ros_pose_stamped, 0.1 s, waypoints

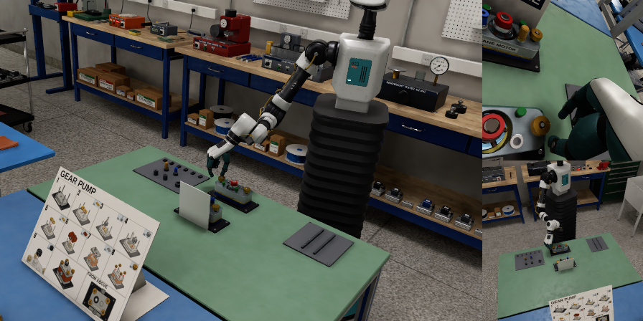R 431 -463 83, 0 0 -100, 61 -79 0, 15, tips 15 25 125, 15 67 125, 7 44 74, -10 40 66, -21 40 59. Base. Camera 1979 -20 905, -88 -20 -43, -26 96 9
pose: {position: {x: 0.4315, y: -0.4634, z: 0.0825}, orientation: {x: 0.947, y: 0.323, z: 0.000, w: 0.001}}
gripper: {position: 0.0152}
thumb: {thumb_x: 0.0150, thumb_y: 0.0252, thumb_z: 0.1245}
index: {index_x: 0.0151, index_y: 0.0673, index_z: 0.1255}
middle: {middle_x: 0.0065, middle_y: 0.0436, middle_z: 0.0745}
ring: {ring_x: -0.0098, ring_y: 0.0400, ring_z: 0.0657}
little: {little_x: -0.0211, little_y: 0.0396, little_z: 0.0590}
base: {forward: 0.0000, left: 0.0000, turn_left: 0.000}

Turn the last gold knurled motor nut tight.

pose: {position: {x: 0.4468, y: -0.4579, z: 0.0824}, orientation: {x: 0.947, y: 0.322, z: -0.001, w: 0.001}}
gripper: {position: 0.0154}
thumb: {thumb_x: 0.0148, thumb_y: 0.0250, thumb_z: 0.1245}
index: {index_x: 0.0150, index_y: 0.0683, index_z: 0.1256}
middle: {middle_x: 0.0065, middle_y: 0.0436, middle_z: 0.0742}
ring: {ring_x: -0.0098, ring_y: 0.0400, ring_z: 0.0655}
little: {little_x: -0.0208, little_y: 0.0396, little_z: 0.0590}
base: {forward: 0.0006, left: 0.0002, turn_left: 0.000}
